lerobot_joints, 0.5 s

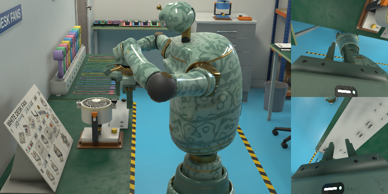R joints 130 95 -126 136 116 -105 125, 331 -382 95, 1 0 -100, 76 65 1, 36. L joints 116 50 -81 131 152 -122 115, 367 184 242, -1 -1 -100, -18 -98 1, 26. Torso joints 247. Base. Camera 577 1683 807, -17 -93 -33, -98 17 1
{"right_j1.pos": 130.4, "right_j2.pos": 95.1, "right_j3.pos": -125.5, "right_j4.pos": 136.5, "right_j5.pos": 116.0, "right_j6.pos": -104.6, "right_j7.pos": 125.0, "right_grip.pos": 33, "left_j1.pos": 116.0, "left_j2.pos": 50.3, "left_j3.pos": -81.1, "left_j4.pos": 131.2, "left_j5.pos": 152.4, "left_j6.pos": -121.7, "left_j7.pos": 114.7, "left_grip.pos": 24, "t1.pos": 246.7, "forward.pos": 0.0, "left.pos": 0.0, "turn_left.pos": 0.0}

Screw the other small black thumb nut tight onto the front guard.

{"right_j1.pos": 128.7, "right_j2.pos": 110.5, "right_j3.pos": -125.4, "right_j4.pos": 123.8, "right_j5.pos": 109.7, "right_j6.pos": -105.0, "right_j7.pos": 91.4, "right_grip.pos": 37, "left_j1.pos": 115.9, "left_j2.pos": 50.3, "left_j3.pos": -81.1, "left_j4.pos": 131.2, "left_j5.pos": 152.3, "left_j6.pos": -121.7, "left_j7.pos": 114.7, "left_grip.pos": 24, "t1.pos": 247.0, "forward.pos": 0.0, "left.pos": 0.0, "turn_left.pos": 0.0}
